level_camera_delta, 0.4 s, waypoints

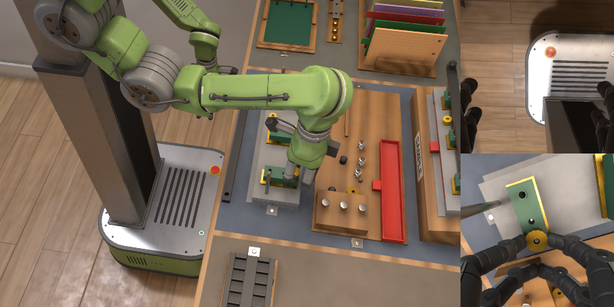R 143 801 491, 0 100 1, 44 0 90, 18, tips 17 -17 146, 18 17 146, -18 5 142, -18 -5 143. L -74 1090 954, 0 100 0, -16 0 -99, 126, tips 18 74 147, 18 -74 147, -18 -74 147, -18 74 147. Base. Camera 1692, -1 83 56, 100 1 0

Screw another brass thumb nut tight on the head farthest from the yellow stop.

R496500493500551500482t501529485i500459475m500470480r500530480 L501500500 B500500500
